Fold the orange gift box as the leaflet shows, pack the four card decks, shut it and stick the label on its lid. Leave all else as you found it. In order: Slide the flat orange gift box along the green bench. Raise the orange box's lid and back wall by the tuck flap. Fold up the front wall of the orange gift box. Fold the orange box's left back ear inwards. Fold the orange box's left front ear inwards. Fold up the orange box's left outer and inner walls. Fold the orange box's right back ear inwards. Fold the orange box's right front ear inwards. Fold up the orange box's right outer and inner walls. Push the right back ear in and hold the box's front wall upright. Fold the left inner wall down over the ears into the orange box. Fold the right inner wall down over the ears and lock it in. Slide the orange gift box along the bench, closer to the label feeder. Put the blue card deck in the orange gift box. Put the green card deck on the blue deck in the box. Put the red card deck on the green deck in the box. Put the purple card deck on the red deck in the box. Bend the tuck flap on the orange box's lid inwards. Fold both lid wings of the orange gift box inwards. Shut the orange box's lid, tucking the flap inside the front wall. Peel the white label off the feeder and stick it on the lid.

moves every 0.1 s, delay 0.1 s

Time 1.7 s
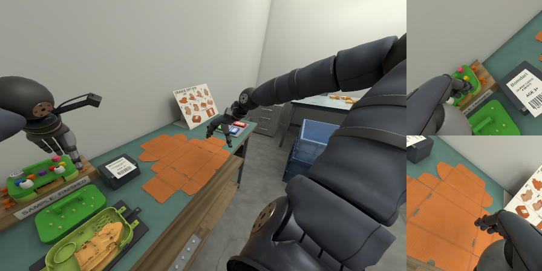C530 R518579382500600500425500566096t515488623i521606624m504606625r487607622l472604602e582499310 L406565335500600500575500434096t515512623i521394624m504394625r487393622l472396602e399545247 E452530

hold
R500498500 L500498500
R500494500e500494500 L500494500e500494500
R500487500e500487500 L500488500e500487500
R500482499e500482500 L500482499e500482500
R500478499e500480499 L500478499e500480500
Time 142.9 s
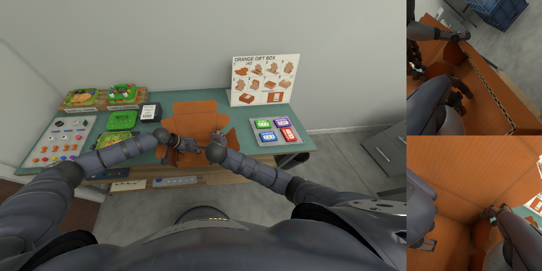C556 R514655338501600506520494598096t512469610i521623612m505632607r488622611l472617592e583625282 L485668338500598518400500500044t515493619i515413620m506456574r490460566l478461559e400601286 E494556

Rt503499499i500503498
hold
Rt502499500 Lt499499499
Rt502501501
R499505500499502500500t502503503i500498501m499495504
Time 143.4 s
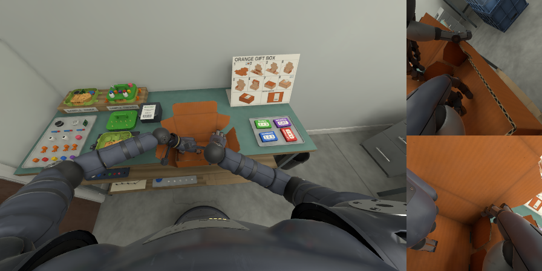C556 R514655338501600506522494597096t513467609i521627610m505632607r488628606l471621588e582625281 L485668338500598518400500500043t515493619i515413620m506456574r490460566l478461559e400601285 E494556

R498505500498504500500t502503502i500499501 Li501498501
R497505500498505501500t502502501m499495503
R497505500498506501500t502500500i500501500 L499507499t501501501
Ri500501499 L498499500
R500505500t502499500 L498488501e496491505
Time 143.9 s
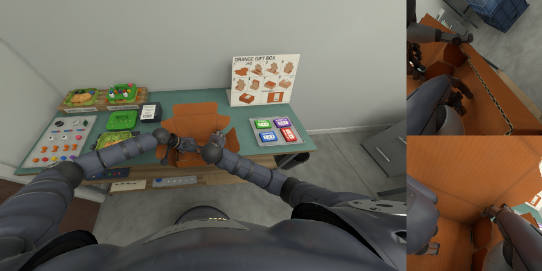C556 R513655337501600506529494596096t513468610i521626610m504632607r488628606l471621588e578626281 L485667338500598518400500500043t514493619i515413620m506456574r490460566l478461559e400601285 E494556

R500505499498501500500 L498474504e493486507
Rm500495503 L497464505i500502500e492483507
Rt501500500 L495460505
L491458504i499502499
L480463501499498500500
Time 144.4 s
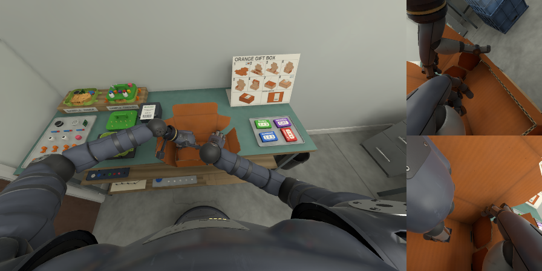C556 R512655337502600506529494595096t514466609i521627610m505633607r488628606l471621588e578626281 L482651339499598518400499500044t515493619i516413620m506456574r490460566l478461559e394592288 E494556

Rt501500500 L470471498499496499500
L467474494498495499500
L470472491498495499500
Rt501501500 L479473490498496499500
L487476490498497500500
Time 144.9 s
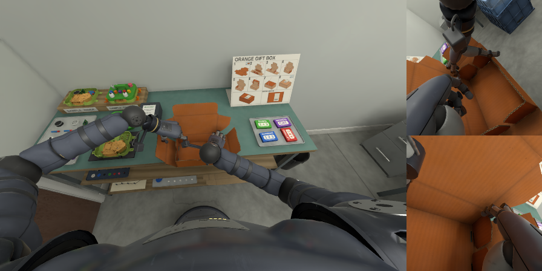C556 R513655337502600506529494595096t514466609i521627610m505632607r488628606l471621588e578626281 L467633336499599515400500492043t515493619i515414620m506456574r490460566l478461559e382583279 E494556

Rt501502501 L493484494
Rt501503503i500499501
R500504500t501505503i500498501m499494504
Rt501504503
Rt501502501
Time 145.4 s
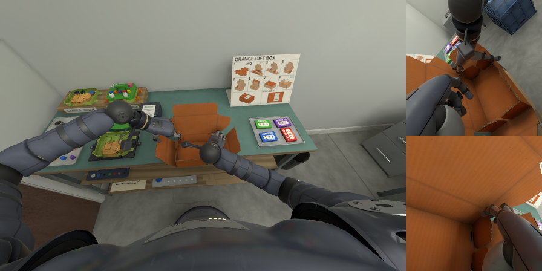C556 R512655337502600506529494595096t514468610i521625610m504632607r488628606l471621588e578626281 L464628333499599514400500490043t515493619i515414620m506456574r490460566l478461559e380581277 E494556

Ri500501500
Lt500501501i501498502m500500503
Lt500506503i503492504m499498517
Lt500512504i505486505m499478540
Lt500515503i506484502m500456544
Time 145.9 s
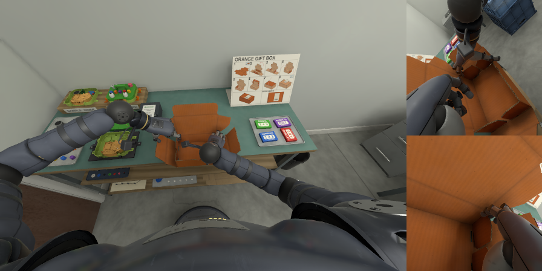C556 R512655337502600506529494595096t514468610i521626610m504632607r488628606l470621588e578626281 L464628333499599514400500490051t515497621i517408623m505456586r490460566l478461559e380581277 E494556

Li506491500m501447531
Lt502506500i504496500m501463512
Lt500503499m501477501
hold
hold
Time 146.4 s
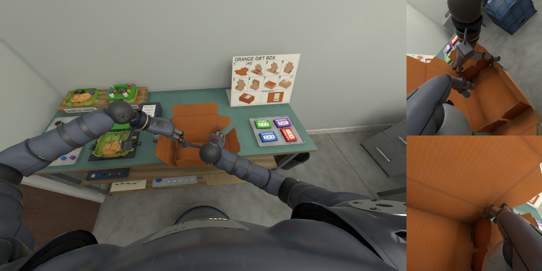C556 R512655337502600506529494595096t514468610i521626610m504632607r488628606l470621588e578626281 L465628333499599514400500490096t516511623i524394624m506397626r490460566l478461559e380581277 E494556

Rt501500500m500495503
Ri500500499
Rt501499500i500501499
hold
Rt501501501
hold
Rt501501500
Rt501500500
hold
Rt501501501i500499500
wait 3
Rt501502501
Rt501502502i500500501
hold
Rt501502502
Rt501501501
Rt501500500
Rt501500499i500501499
hold
Rt501500499
Rt501501501
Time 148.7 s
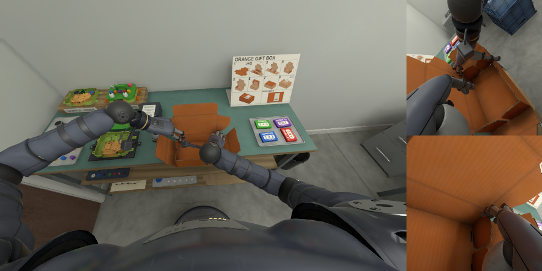C556 R512655337502600506529494595096t514466608i521627610m504632607r488628606l470622587e578626281 L465628333499599514400500490096t515512623i524394624m506394625r490460566l478461559e380581277 E494556

Rt501503503i500499501
Rt501505504i500497502m500494504 L496500500t500488502i500508501m500506500
R501505499498499501500t501504503i500498501 L484500499500499498500t500482502i500514501m500513500
R502505499498498501500t501502501m500495504 L470500498499499495500t500484501i500513500m500513500
R502505499498498500500t501500500i500501499m500495503 L459500497499499494500t500490500i500511500m500512500
R502505499498498500500i500502499 L453501496499499493500i500505500m500505500
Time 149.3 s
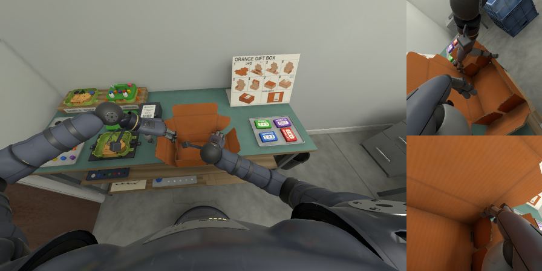C556 R513655337502600506527494596096t516468610i521625611m504632607r488628606l470622587e579626281 L453628332504599513401506489070t515494624i524410625m506408625r490460566l478461559e374578268 E494556

R503505499498497500500t499499499i500500501m500495503r500493506l501496505 L450502496499500492500i500504500m500505500
L452506496500500491500t500496500i500501500m500501500e487488470
R502504499i500499501 L458517497500500488500t500499500m500501500
L467527498501499485500i500501500m500502500
L478534499502499483500t500501500
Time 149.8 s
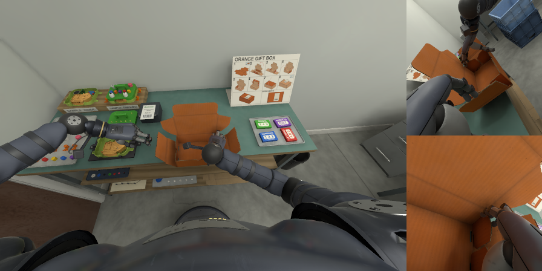C556 R513655337502600506525494597096t515467609i521625611m504633607r488621612l472617593e580626281 L430634330526596514404527488063t515491624i524414625m506412625r490460566l478461559e368576252 E494556

L489535500502500484500m500502500
L503531500501501489500
L510523501501500495500
L508511501
L502503501500500500500
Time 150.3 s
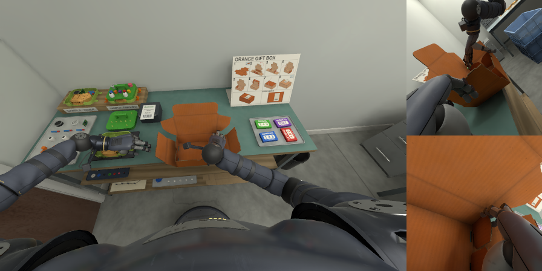C556 R513655337502600506525494597096t515467609i521625611m504633607r488621612l472617593e580626280 L430648329542589516411544489062t515491624i524415625m506414625r490460566l478461559e372585252 E494556

R501504499
hold
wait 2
L501499500
hold
hold
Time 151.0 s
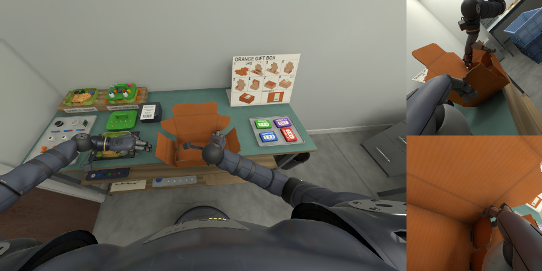C556 R513655337502600506525494597096t515467609i521625611m504633607r488621612l472617593e580626280 L430648329542589516411544489062t515491624i524415625m506414625r490460566l478461559e372586252 E494556

R501504499498499501500 L511496501
R502504499498498501500 L522490502
L528485503500500502500e499494507
R502504498498499500500 L530483503499500504500
L531483503499500504500
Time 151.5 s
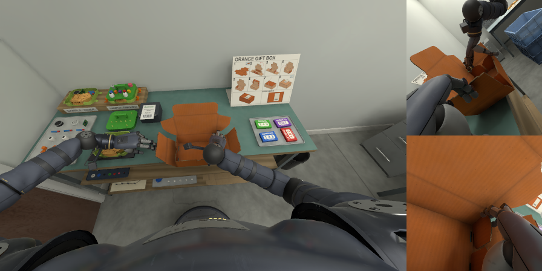C556 R514655337501600506523494597096t515467609i521625611m504633607r488621612l472617593e581625280 L438644330541590516410543489062t515491624i524415625m506414625r490460566l478461559e372585254 E494556

R501504499 L532486503500500504500
L534491503500500505500
L536494503499500505500
L534498504499500504500
L530502503499500504500e509501521
